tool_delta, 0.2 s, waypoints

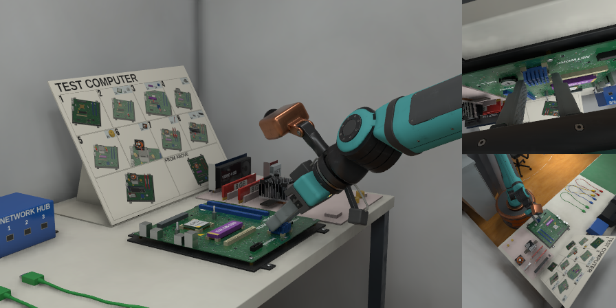R 84 354 1071, -59 71 39, -54 0 -84, 35. Camera 388, 0 22 98, 100 1 0

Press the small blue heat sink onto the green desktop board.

R499500499500500500507
